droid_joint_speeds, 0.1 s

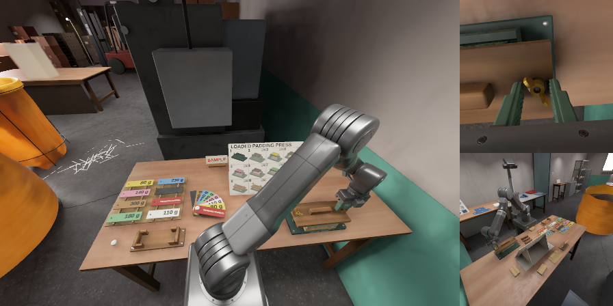R joints 65 56 69 0 56 115, 250 -569 103, 0 1 -100, -1 -100 -1, 30. Torso joints 531. Base. Camera -85 -12 763, 76 -7 -64, -10 -100 0

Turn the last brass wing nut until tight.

[-0.01, -0.26, 0.10, -0.03, 0.13, 0.03, 0.45, 0.000, 0.000, 0.000, 0.00]
